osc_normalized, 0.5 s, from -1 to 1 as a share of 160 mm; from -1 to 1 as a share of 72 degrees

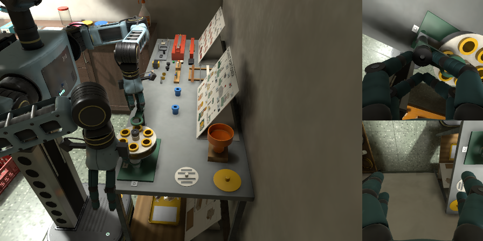R 403 -401 1147, 0 0 -100, 0 100 0, 112, tips 19 -66 131, 19 66 131, -19 66 131, -19 -66 131. L 366 4 1066, -1 1 -100, 46 -89 -1, 22, tips 18 19 130, 19 -20 131, -19 -6 126, -19 7 126. Base. Camera 588 -749 1631, -5 77 -64, 100 6 0

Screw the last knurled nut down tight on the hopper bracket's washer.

[0.000, 0.000, 0.000, 0.000, 0.000, 0.000, -1.00, 0.000, 0.000, 0.000, 0.000, 0.000, 0.000, 0.000, 0.000, 0.000, 0.000, 0.000, 0.000, 0.031, 0.107, -0.002, -0.001, 0.001, -0.819, 0.87, 0.000, 0.000, 0.000, 0.000, 0.000, 0.000, 0.000, 0.000, 0.000, 0.000, 0.000, 0.000, 0.000, 0.000, 0.000]
